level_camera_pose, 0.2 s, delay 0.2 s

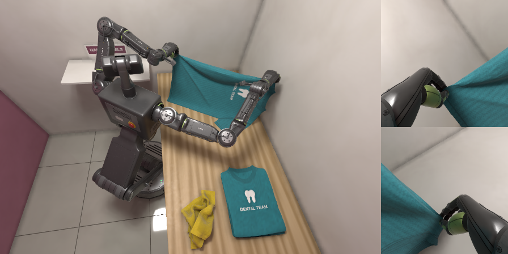R 526 682 821, 62 69 37, 30 -65 70, 1, tips 15 42 123, 21 57 126, 4 57 126, -12 49 122, -27 51 109. L -41 685 1022, 30 79 54, -38 62 -69, 0, tips 16 -47 121, 17 -61 125, 3 -58 124, -13 -54 121, -28 -56 109. Base. Camera 1020, 6 82 57, 100 -7 0
R632670455562569537530435570001t500500500i500500500m500500500r500500500l500500500 L490671505530579554462562431000t500500500i500500500m500500500r500500500l500500500 B500500500

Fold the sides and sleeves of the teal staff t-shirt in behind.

R632661443569564534537429561000t503517493i499486495m500493497 L498662510539573556455568442000t505469481i503524490m501511495r500501500
